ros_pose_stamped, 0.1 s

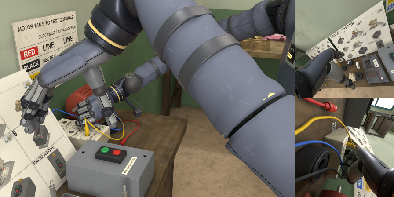R 706 -168 840, 89 -4 -45, 7 100 4, 0, tips 14 37 105, 18 58 108, 6 45 63, -10 43 56, -22 42 51. L 576 261 1067, 0 0 -100, -100 0 0, 96, tips 15 12 123, 21 -106 124, 4 -106 125, -13 -107 122, -28 -104 102. Base. Camera 451 659 1275, 3 -92 -39, -100 -3 1
right_pose: {position: {x: 0.7057, y: -0.1681, z: 0.8396}, orientation: {x: 0.039, y: 0.852, z: 0.000, w: 0.522}}
right_gripper: {position: 0.0000}
right_thumb: {thumb_x: 0.0144, thumb_y: 0.0369, thumb_z: 0.1051}
right_index: {index_x: 0.0183, index_y: 0.0575, index_z: 0.1081}
right_middle: {middle_x: 0.0061, middle_y: 0.0451, middle_z: 0.0630}
right_ring: {ring_x: -0.0104, ring_y: 0.0432, ring_z: 0.0556}
right_little: {little_x: -0.0220, little_y: 0.0415, little_z: 0.0510}
left_pose: {position: {x: 0.5760, y: 0.2610, z: 1.0675}, orientation: {x: -0.707, y: 0.707, z: 0.000, w: 0.000}}
left_gripper: {position: 0.0960}
left_thumb: {thumb_x: 0.0150, thumb_y: 0.0120, thumb_z: 0.1231}
left_index: {index_x: 0.0211, index_y: -0.1056, index_z: 0.1242}
left_middle: {middle_x: 0.0040, middle_y: -0.1062, middle_z: 0.1253}
left_ring: {ring_x: -0.0126, ring_y: -0.1069, ring_z: 0.1215}
left_little: {little_x: -0.0282, little_y: -0.1044, little_z: 0.1022}
base: {forward: 0.0000, left: 0.0000, turn_left: 0.000}

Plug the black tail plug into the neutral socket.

right_pose: {position: {x: 0.7059, y: -0.1681, z: 0.8425}, orientation: {x: 0.038, y: 0.852, z: -0.001, w: 0.521}}
right_thumb: {thumb_x: 0.0194, thumb_y: 0.0535, thumb_z: 0.0961}
right_index: {index_x: 0.0219, index_y: 0.0410, index_z: 0.0975}
right_middle: {middle_x: 0.0061, middle_y: 0.0443, middle_z: 0.0625}
right_ring: {ring_x: -0.0106, ring_y: 0.0435, ring_z: 0.0553}
right_little: {little_x: -0.0213, little_y: 0.0407, little_z: 0.0516}
left_pose: {position: {x: 0.5776, y: 0.2606, z: 1.0671}, orientation: {x: -0.707, y: 0.707, z: 0.000, w: 0.000}}
